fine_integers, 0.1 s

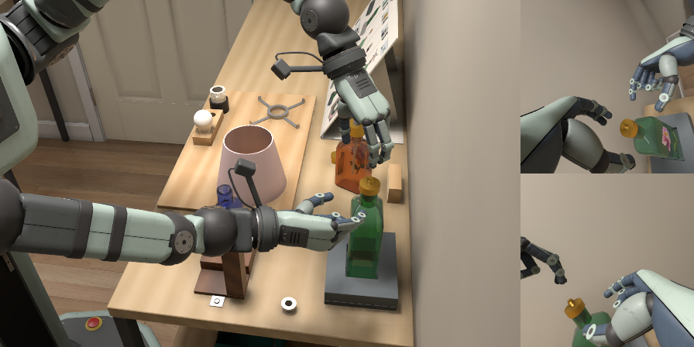R 644 191 987, 25 95 -20, 97 -26 0, 30, tips 12 10 104, 12 69 105, 5 37 62, -8 34 56. L 641 264 1044, 6 3 -100, -85 52 -4, 56, tips 13 -5 104, 19 -74 105, 5 -73 105, -8 -35 53. Base. Camera 829 -372 1545, -38 67 -64, 89 46 -5
64364,19121,98727,-15657,-12012,-12703,2994,1239,1010,10418,1249,6860,10487,519,3666,6231,-832,3379,5555,64076,26405,104389,-15034,26833,-67,5592,1314,-523,10440,1936,-7426,10540,517,-7323,10482,-847,-3481,5257,0,0,0

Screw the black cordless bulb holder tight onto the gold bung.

64270,19102,98773,-15661,-12018,-12705,3000,1253,982,10418,1252,6881,10489,544,3670,6252,-832,3383,5586,59684,29423,105555,-15453,25436,-78,5663,1309,-432,10438,1993,-7399,10541,488,-7322,10476,-850,-3457,5414,0,0,-2
